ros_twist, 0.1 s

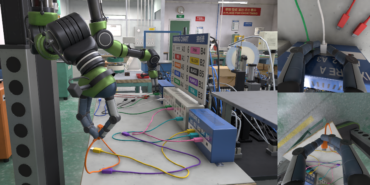R 335 -479 172, -1 1 -100, -97 24 1, 1, tips 0 -10 143, 12 1 141, -12 16 147. L 403 518 57, 15 -9 -98, -18 98 -12, 15, tips 0 16 144, 12 -16 147, -12 -15 146. Base. Camera 498 -981 383, -13 97 -22, 99 14 0

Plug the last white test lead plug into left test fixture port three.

right_twist: {linear: {x: 0.000, y: 0.000, z: 0.000}, angular: {x: 0.00, y: 0.00, z: 0.00}}
right_gripper: {position: 0.000}
right_thumb: {thumb_x: 0.000, thumb_y: 0.000, thumb_z: 0.000}
right_index: {index_x: 0.000, index_y: 0.000, index_z: 0.000}
right_middle: {middle_x: 0.000, middle_y: 0.000, middle_z: 0.000}
left_twist: {linear: {x: -0.003, y: 0.001, z: 0.047}, angular: {x: 0.00, y: 0.00, z: 0.00}}
left_gripper: {position: 0.014}
left_thumb: {thumb_x: 0.000, thumb_y: 0.000, thumb_z: 0.000}
left_index: {index_x: 0.000, index_y: 0.000, index_z: 0.000}
left_middle: {middle_x: 0.000, middle_y: 0.000, middle_z: 0.000}
cmd_vel: {linear: {x: 0.000, y: 0.000}, angular: {z: 0.00}}
